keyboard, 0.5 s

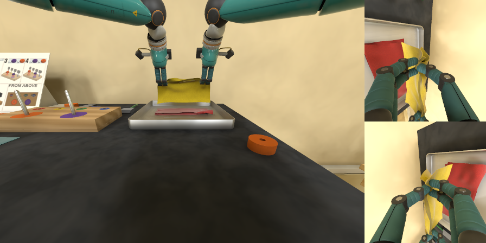R 95 6 563, -1 73 69, 1 69 -73, 0, tips 0 2 143, 12 15 144, -12 13 146. L -81 9 567, -1 73 69, 2 -69 73, 0, tips 0 -8 141, 12 -22 145, -12 -21 145. Base. Head 0 20. Camera 154, 0 34 94, 100 0 0

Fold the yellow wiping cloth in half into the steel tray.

R> a1 w12 i1 L> w12 i1
